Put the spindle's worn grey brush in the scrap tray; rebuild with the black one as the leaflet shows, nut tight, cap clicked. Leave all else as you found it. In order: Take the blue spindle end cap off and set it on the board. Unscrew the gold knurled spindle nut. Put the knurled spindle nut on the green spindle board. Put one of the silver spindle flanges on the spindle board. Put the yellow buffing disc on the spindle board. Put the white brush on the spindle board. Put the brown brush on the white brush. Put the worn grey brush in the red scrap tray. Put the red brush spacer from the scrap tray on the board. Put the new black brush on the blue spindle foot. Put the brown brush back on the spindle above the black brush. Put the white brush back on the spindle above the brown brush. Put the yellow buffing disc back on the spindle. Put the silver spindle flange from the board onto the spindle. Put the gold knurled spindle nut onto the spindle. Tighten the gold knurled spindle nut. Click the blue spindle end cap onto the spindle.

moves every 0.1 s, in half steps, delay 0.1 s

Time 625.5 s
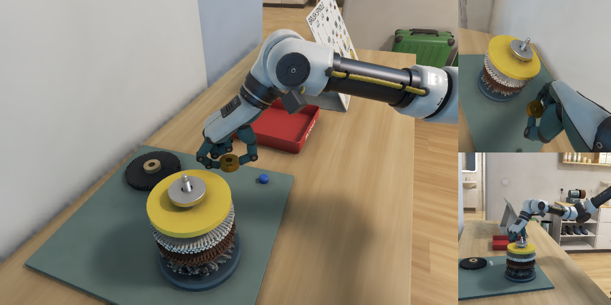C538 R495591352501600500401501486020t518523607i517570608m507545562r490542556l478542551e595551333

R537546496500538500500
R536546495500538500500
R533544496500536500500
R529544496500532500500
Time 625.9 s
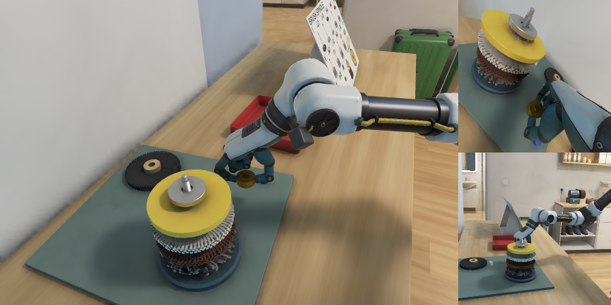C538 R503601352500600500401500513020t518523607i517570608m507545562r490542556l478542551e605556331

R519544498502520501500
R512548497500510500500
R505538498
R503524499
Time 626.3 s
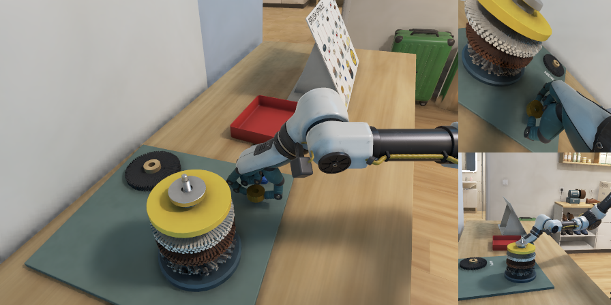C538 R507611351500600500404500529020t518523607i517570608m507545562r490542556l478542551e609561325

R501510498
hold
hold
Rt499506498i501491496r500501500
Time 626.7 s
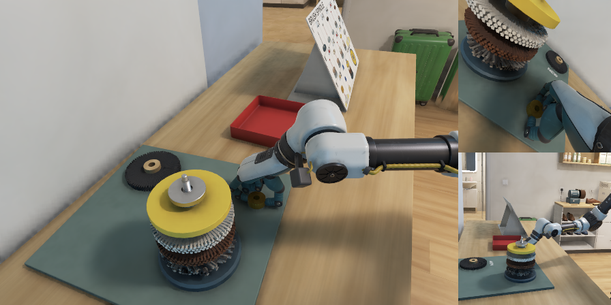C538 R507615352500600499404500529020t517523607i517570608m507545562r490542556l478542551e608562324

Rt500502500i501497499
Rt500499500i500501500r500499500
Rt500496500i500503500r500499500
Rt499495500i499505500
